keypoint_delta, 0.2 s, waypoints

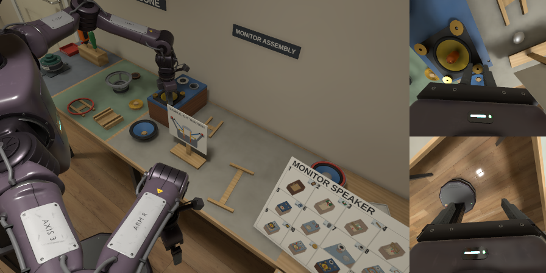R -85 787 362, 0 100 0, 45 0 -89, 110. L -143 825 1032, 0 100 0, 37 0 -93, 24. Base. Camera 979, 1 71 70, 100 -2 0

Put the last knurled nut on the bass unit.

R500500500500500500500500500 L500506500495500509503500489 B500500500
